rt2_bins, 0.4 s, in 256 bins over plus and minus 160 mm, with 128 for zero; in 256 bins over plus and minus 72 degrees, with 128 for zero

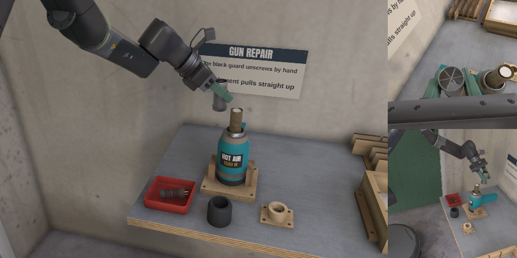R 641 -500 223, 6 -74 -67, -100 -7 0, 35. Camera -99 -324 539, 87 -11 -49, -12 -99 1

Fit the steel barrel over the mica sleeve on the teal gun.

0 77 116 170 128 128 125 195
